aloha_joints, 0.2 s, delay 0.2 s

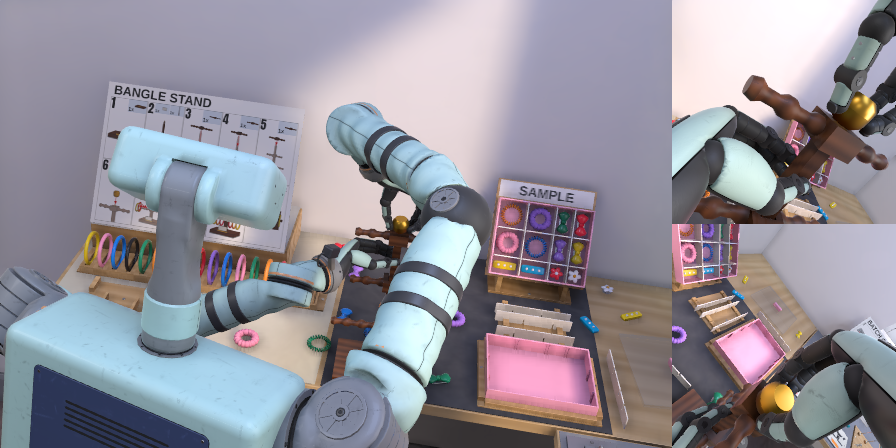R joints 129 35 -99 69 137 -129 162, 609 -99 1061, 0 0 -100, 45 -89 0, 21, tips 11 20 104, 18 54 105, 3 53 105. L joints 56 14 -38 101 4 -59 147, 607 -94 989, 44 -89 -11, -90 -45 -1, 7, tips 15 -29 104, 19 -48 105, 5 -49 105. Torso joints 172. Base. Camera -542 -431 1801, 79 31 -53, 41 -91 9
[0.970, 0.240, -0.670, 1.768, 0.067, -1.033, 2.569, 0.09, 0.015, -0.029, 0.104, 0.019, -0.048, 0.105, 0.005, -0.049, 0.105, 2.255, 0.616, -1.721, 1.200, 2.396, -2.249, 2.829, 0.26, 0.011, 0.020, 0.104, 0.018, 0.054, 0.105, 0.003, 0.053, 0.105, 0.172, 0.000, 0.000, 0.000]

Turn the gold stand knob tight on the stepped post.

[0.969, 0.240, -0.670, 1.771, 0.067, -1.035, 2.569, 0.00, 0.019, -0.065, 0.083, 0.015, -0.023, 0.091, 0.004, -0.030, 0.094, 2.259, 0.610, -1.727, 1.194, 2.403, -2.254, 2.835, 0.35, 0.011, 0.016, 0.104, 0.018, 0.060, 0.106, 0.003, 0.059, 0.105, 0.173, 0.000, 0.000, 0.000]
